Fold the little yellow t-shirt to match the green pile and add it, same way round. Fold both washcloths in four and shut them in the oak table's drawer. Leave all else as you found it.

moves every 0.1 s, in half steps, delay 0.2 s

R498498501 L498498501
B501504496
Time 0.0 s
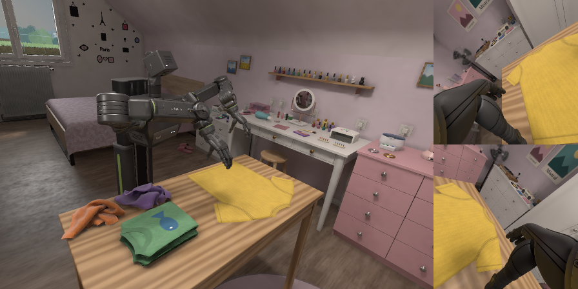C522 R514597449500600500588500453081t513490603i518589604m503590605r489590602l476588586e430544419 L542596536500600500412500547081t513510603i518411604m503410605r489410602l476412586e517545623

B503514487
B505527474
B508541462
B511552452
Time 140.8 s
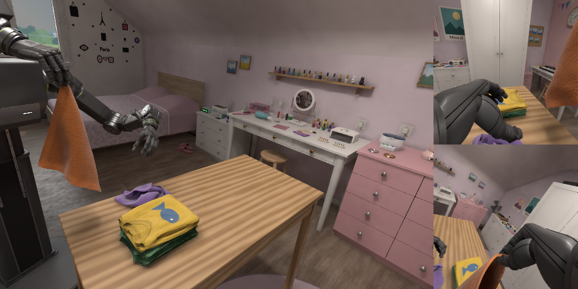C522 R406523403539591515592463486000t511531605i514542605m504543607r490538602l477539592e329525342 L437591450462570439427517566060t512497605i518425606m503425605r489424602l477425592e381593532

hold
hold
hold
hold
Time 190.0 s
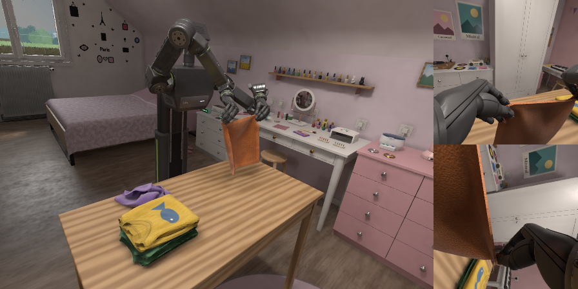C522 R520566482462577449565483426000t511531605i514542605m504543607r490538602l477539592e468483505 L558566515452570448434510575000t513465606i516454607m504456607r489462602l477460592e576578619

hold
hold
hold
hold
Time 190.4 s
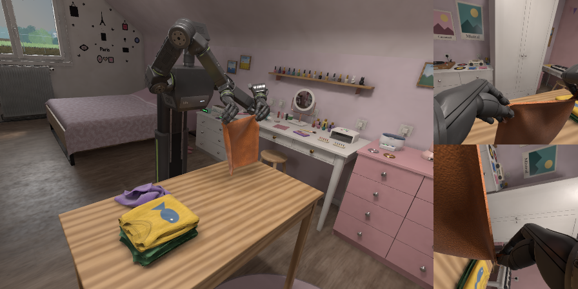C522 R520566482462577449565483426000t511531605i514542605m504543607r490538602l477539592e468483505 L558566515451570448434510575000t513465606i516454607m504456607r489462602l477460592e576578619

hold
hold
hold
hold
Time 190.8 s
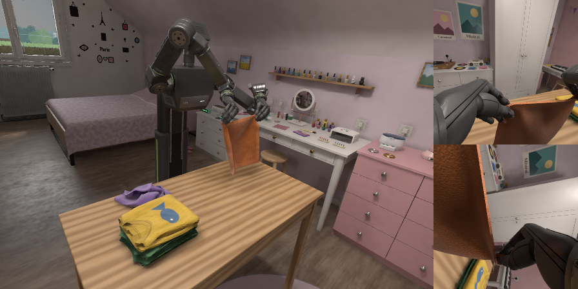C522 R520566482462577449565483426000t511531605i514542605m504543607r490538602l477539592e468483505 L558566515451570448434510575000t513465606i516454607m504456607r489462602l477460592e576578619

hold
hold
hold
hold
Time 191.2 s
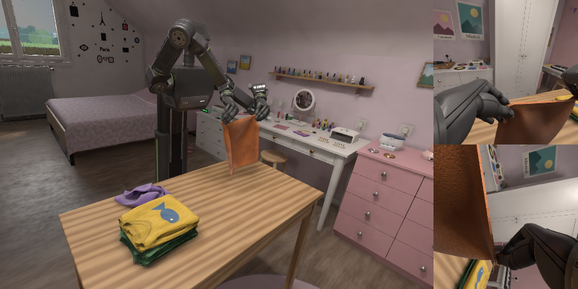C522 R520566482462577449565483426000t511531605i514542605m504543607r490538602l477539592e468483505 L558566515451570448434510575000t513465606i516454607m504456607r489462602l477460592e576578619

hold
hold
hold
hold
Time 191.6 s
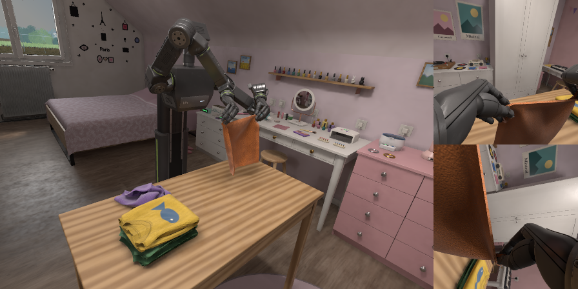C522 R520566482462577449565483426000t511531605i514542605m504543607r490538602l477539592e468483505 L558566515451570448434510575000t513465606i516454607m504456607r489462602l477460592e576578619

hold
hold
hold
hold
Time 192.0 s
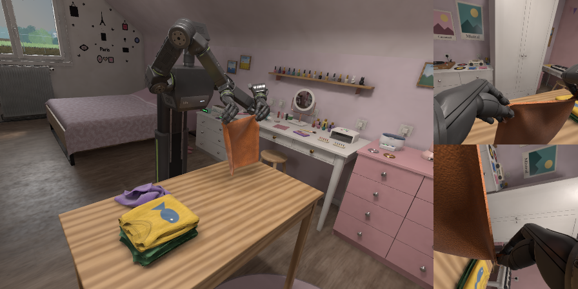C522 R520566482462577449565483426000t511531605i514542605m504543607r490538602l477539592e468483505 L558566515451570448434510575000t513465606i516454607m504456607r489462602l477460592e576578619

hold
hold
hold
hold
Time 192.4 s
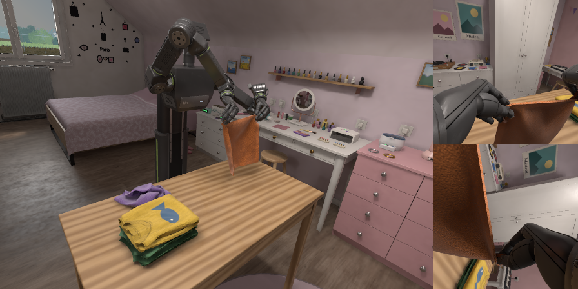C522 R520566482462577449565483426000t511531605i514542605m504543607r490538602l477539592e468483505 L558566515451570448434510575000t513465606i516454607m504456607r489462602l477460592e576578619

B498499500
B490498500
R496498499 B477497500
B463496500
B451494500
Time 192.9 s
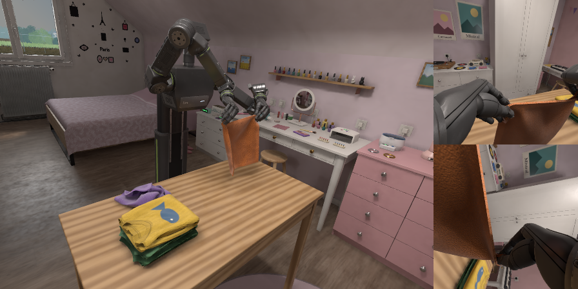C522 R520566482462577449565483426000t511531605i514542605m504543607r490538602l477539592e467483506 L558567515451570448434510575000t513465606i516454607m504456607r489462602l477460592e574578619

B442493500
B437492499
B436492499
B440492500
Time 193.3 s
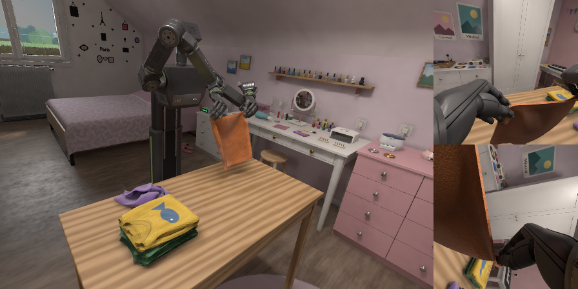C522 R505566495462577449565483426000t511531605i514542605m504543607r490538602l477539592e453483519 L543566528452570448434510575000t513465606i516454607m504456607r489462602l477460592e561578632

B448493500
B458495500
B471497500
B486499500
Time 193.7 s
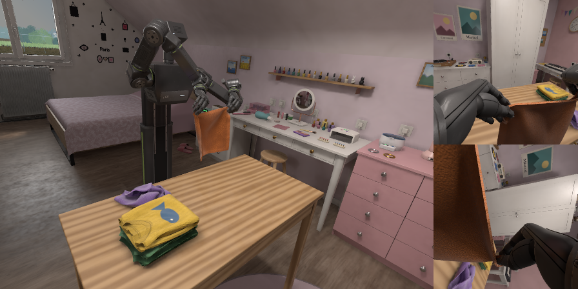C522 R486566512463577449565482426000t511531605i514542605m504543607r490538602l477539592e434483535 L524566545452570448435511575000t513465606i516454607m504456607r489462602l477460592e542578648

hold
hold
hold
hold
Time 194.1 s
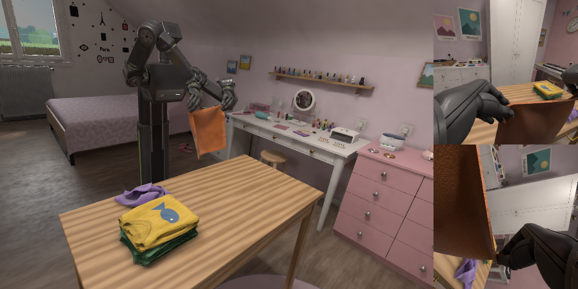C522 R480566517463577449565482426000t511531605i514542605m504543607r490538602l477539592e429483540 L518566550452570448435511575000t513465606i516454607m504456607r489462602l477460592e536578653

hold
hold
hold
hold
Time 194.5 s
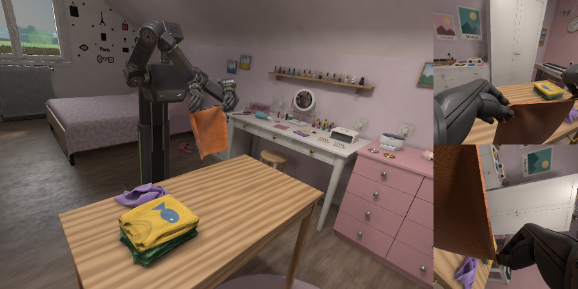C522 R481566516462577449565483426000t511531605i514542605m504543607r490538602l477539592e429483540 L519566549451570448435510575000t513465606i516454607m504456607r489462602l477460592e536578653

hold
hold
hold
L496498501
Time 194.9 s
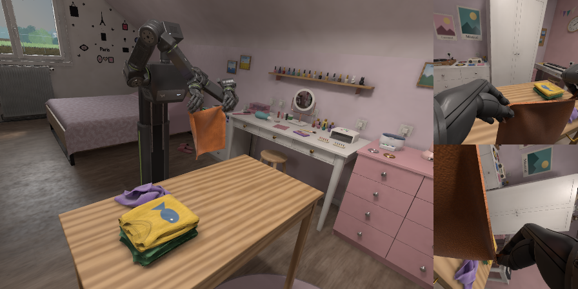C522 R481566516462577449565483426000t511531605i514542605m504543607r490538602l477539592e429483540 L519566549451570448435510575000t513465606i516454607m504456607r489462602l477460592e536578653

L496500501
R493500504503504497500 L491502506
R486502510506510492500e499492511 L485502514
R478504518509516487500e497486519 L480506524
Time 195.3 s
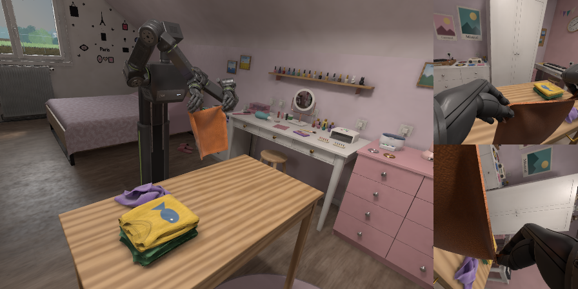C522 R481566517462577449565483426000t511531605i514542605m504543607r490538602l477539592e429483540 L518566549451570448435510575000t513465606i516454607m504456607r489462602l477460592e536578653

R471506524512520484500e495484520 L475508532
R468510527514524482500 L473512536
R468514527515526479500 L470516535
R469518523517530477500 L471520533
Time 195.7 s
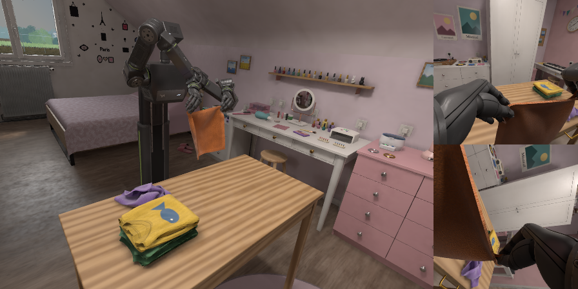C522 R478567519463581455559482421000t511531605i514542605m504543607r490538602l477539592e428481542 L516567552452570448434510575000t513465606i516454607m504456607r489462602l477460592e536579656

R472520520518532474500 L474522528
R477524514518532474500 L480526520501500498500
R480528512518532474500 L485530514
R485532506516532473500 L490532509501500498500
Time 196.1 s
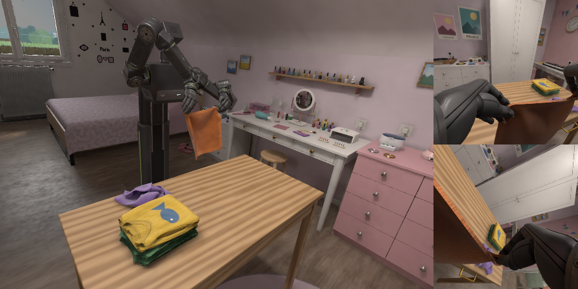C522 R474570523468589467544483412000t511531605i514542605m504543607r490538602l477539592e426481541 L512570557452570448434510575000t513465606i516454607m504456607r489462602l477460592e534579662

R486534504513532472500 L493536506503500497500
R490538503511532472500 L493538504503498497500
R490540503510530475500 L495540503503498495500
R492542502508528475500 L495540503
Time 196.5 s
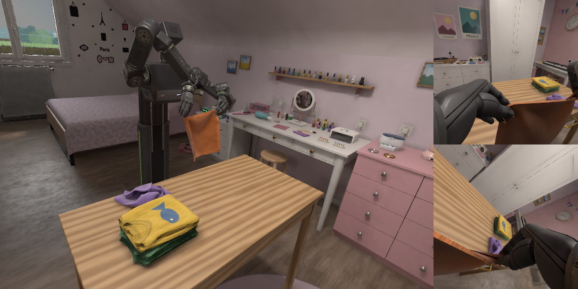C522 R472575525477595480526486404000t511531605i514542605m504543607r490538602l477539592e425483537 L511575559452571448434511575000t513465606i516454607m504456607r489462602l477460592e532581666

R492540502508526477500e509530473 L495538503503500497500
R494538500507522479500 L496534501503500497500
R494532500506518484500 L496530501
R496524499505512488500 L496520499
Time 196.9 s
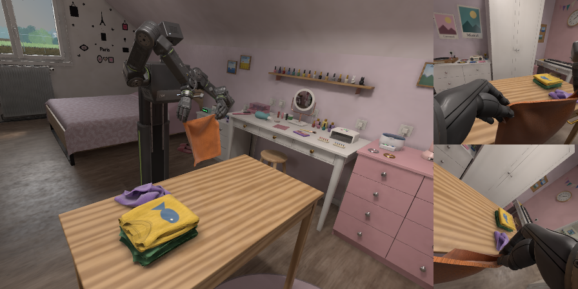C522 R472581526488598488508489401000t511531605i514542605m504543606r490538602l477539592e426487534 L510582560454573449434511574000t513465606i516454607m504456607r489462602l477460592e530583668

hold
hold
hold
hold
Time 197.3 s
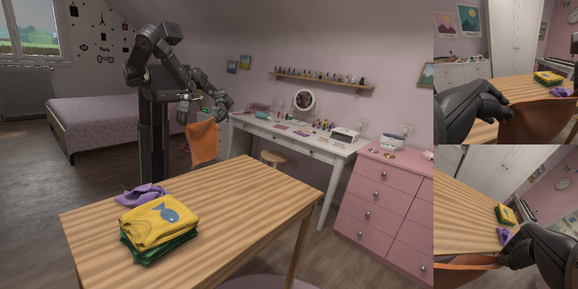C522 R472586526494599491500491400000t511531605i514542605m504543606r490538602l477539592e427490531 L510586560455574450434511575000t513465606i516454607m504456607r489462602l477460592e529584669

hold
hold
R496498499 L496498499
R495500497
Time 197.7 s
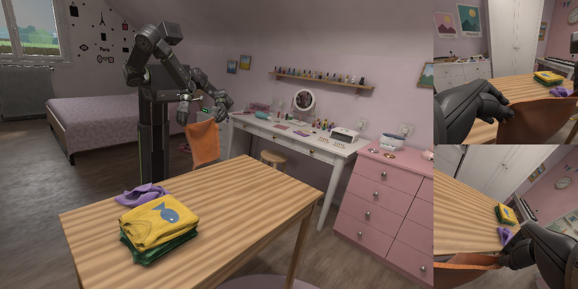C522 R472586526495600491499491400000t511531605i514542605m504543606r490538602l477539592e427490531 L510586560455574450434511575000t513465606i516454607m504456607r489462602l477460592e529584669

hold
R498500499
hold
R498498501
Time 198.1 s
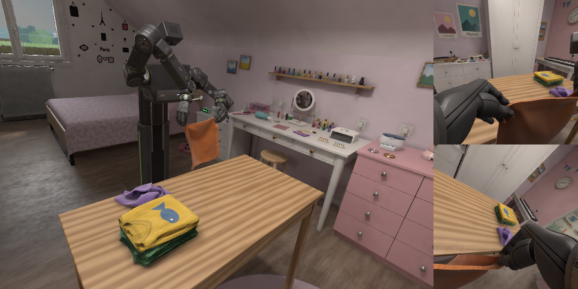C522 R472586525495599491499491400000t511531605i514542605m504543606r490538602l477539592e427490530 L510586560455574450434511575000t513465606i516454607m504456607r489462602l477460592e529584668

hold
hold
hold
hold
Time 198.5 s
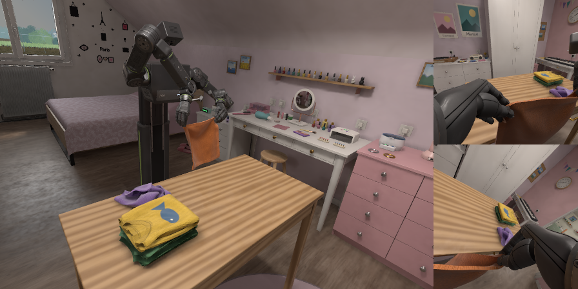C522 R472586525495599491499491400000t511531605i514542605m504543606r490538602l477539592e427490530 L510586560455574450434511575000t513465606i516454607m504456607r489462602l477460592e529584668

hold
hold
hold
hold
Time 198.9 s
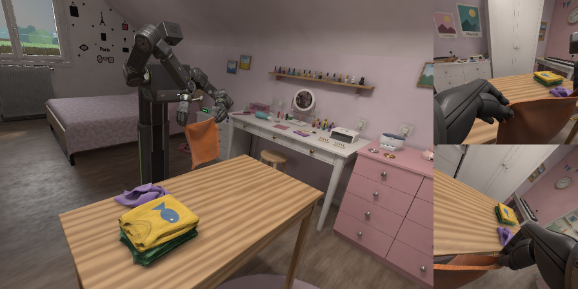C522 R472586525495599491499491400000t511531605i514542605m504543606r490538602l477539592e427490530 L510586560455574450434511575000t513465606i516454607m504456607r489462602l477460592e529584668

hold
hold
R501506496499502498500 L502508493
R504512491499504496500 L509516487
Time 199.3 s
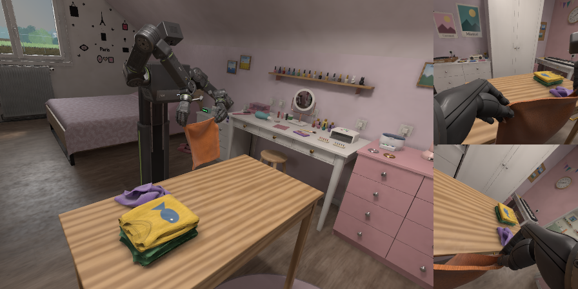C522 R472586525495599491499491400000t511531605i514542605m504543606r490538602l477539592e427490530 L510586560455574450434511575000t513465606i516454607m504456607r489462602l477460592e529584668

R508518483498506492500 L517524479
R511522480499508490500 L522528475
R514524475499510490500 L527530470
R516526475499510490500 L529530467
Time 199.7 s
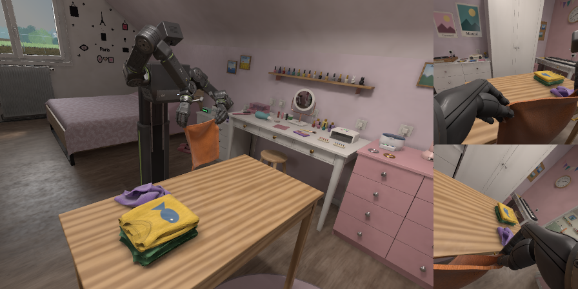C522 R472587524496600491498491400000t511531605i514542605m504543606r490538602l477539592e428491530 L511588558455574450434511575000t513465606i516454607m504456607r489462602l477460592e529585667

R521524470499510488500e508534477 L533526462
R524524467499510488500e501544466 L537524459501498498500
R529522461501510487500 L539520454
R532520456501508489500 L540518450503500495500
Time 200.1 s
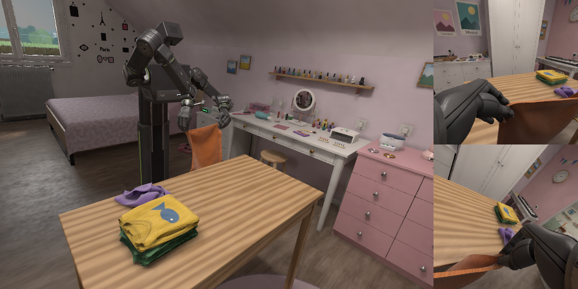C522 R475592520501600491492491401000t511531605i514542605m504543606r490538602l477539592e429495528 L516593553455574450434510575000t513465606i516454607m504456607r489462602l477460592e528587664

R535518453501506489500e500544471 L544516447
R540518450501506489500e497550468 L546516446503500495500
R544516447501508489500e500552469 L548516446503498495500
R547518444501508489500e506548478 L548516446503498495500
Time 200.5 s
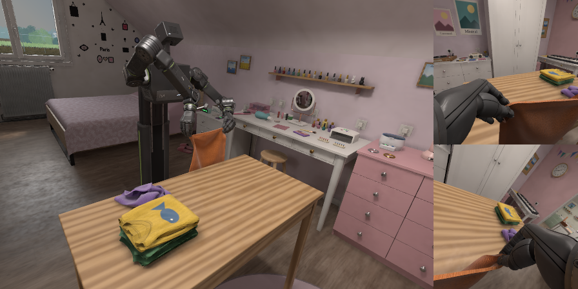C522 R481595513506599491487492401000t511531605i514542605m504543606r490538602l477539592e429502523 L523596545456575451435511575000t513465606i516454607m504456607r489462602l477460592e529588657

R547516444501506489500e507546481 L547516444502498493500
R547518444501502487500e504554478 L548514446502498493500
R547518444499502488500e505556480 L548516446502498491500
R546518442499500488500e508552485 L548516446504498491500
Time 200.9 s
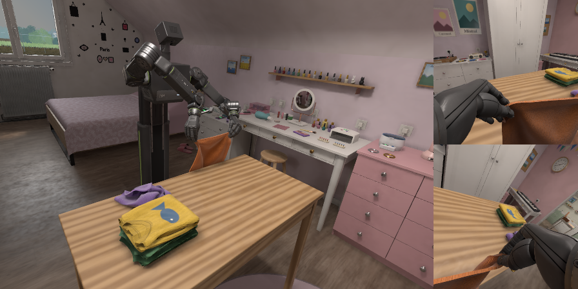C522 R489598505511599492482494402000t511531605i514542605m504543606r490538602l477539592e430509519 L531599536458577452434511575000t513465606i516454607m504456607r489462602l477460592e530587648

R548518441497500488500e514552490 L546518446504498491500
R549518443497498488500e509558487 L544518449504498491500
R548520446497498488500e511564489 L542518449502500491500
R546522446497498488500e512568491 L541520452502500491500
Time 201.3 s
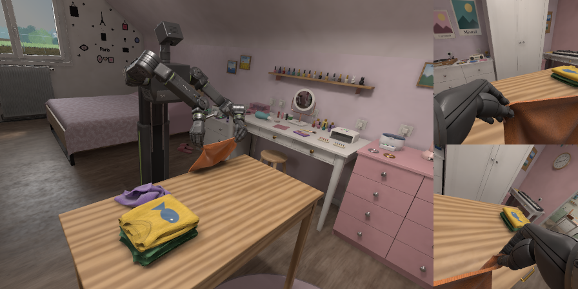C522 R497601495517598492481495402000t511531605i514542605m504543606r490538602l477539592e431517516 L539602527461579453435512575000t513465606i516454607m504456607r489462602l477460592e530586639

R544524449497500490500e514568496 L539522454502502491500
R542524449497500490500e514572498 L538522457502504491500
R539526454498500492500e517576502 L537524459502504491500
R538528457498500492500e518572505 L535526462502504491500
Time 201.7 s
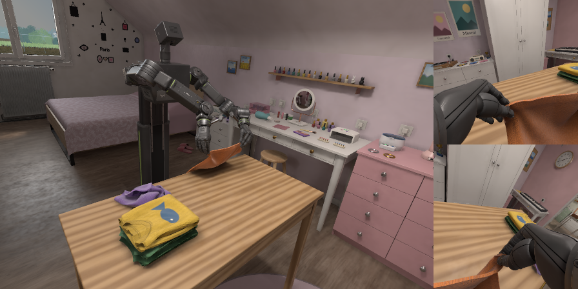C522 R504605487522597491482495402000t511531605i514542605m504543606r490538602l477539592e432527514 L546606519464581454435514575000t513465606i516454607m504456607r489462602l477460592e530584630

R535530460498500492500 L532526464502504491500
R533530462 L529524467502504493500
R530530465498498494500 L525522470500504494500
R529528469498498494500 L522522473501504496500
